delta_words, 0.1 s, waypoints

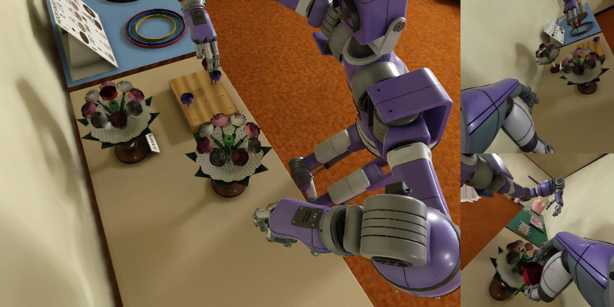R -54 627 726, 8 96 -27, 28 -28 -92, 38, tips 16 18 124, 24 72 125, 6 71 125, -10 43 56. L 105 561 208, 0 100 0, 86 0 -51, 80, tips 15 1 124, 24 -94 125, 6 -94 125, -10 -40 66. Base. Camera 984, 0 83 56, 100 0 0

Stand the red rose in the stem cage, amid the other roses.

R right 26 up 23 near 93 ccw 3 close 14t502522496i499489498m500489497r500499500 L right 0 close 1t500500500i500501500m500500500r500500499 B500500500
